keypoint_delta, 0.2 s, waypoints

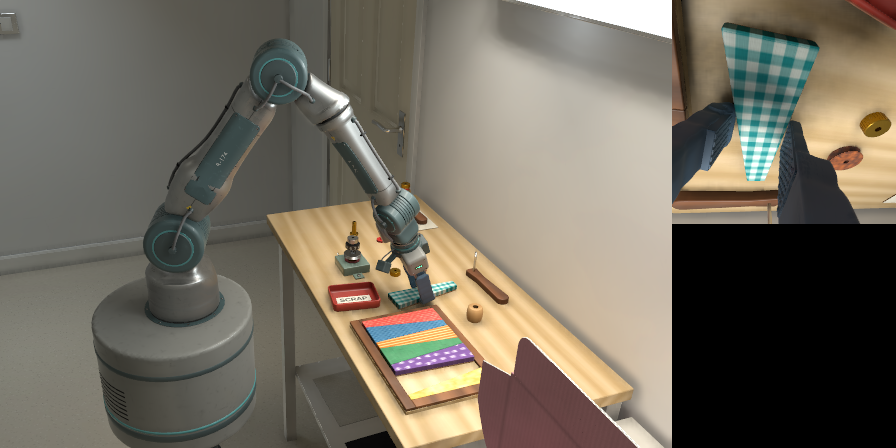R 202 816 1332, 28 90 32, -34 -22 91, 42. Base. Camera 844, 1 45 90, 100 -1 0

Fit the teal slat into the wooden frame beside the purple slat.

R500499500498499508504503491 B500500500
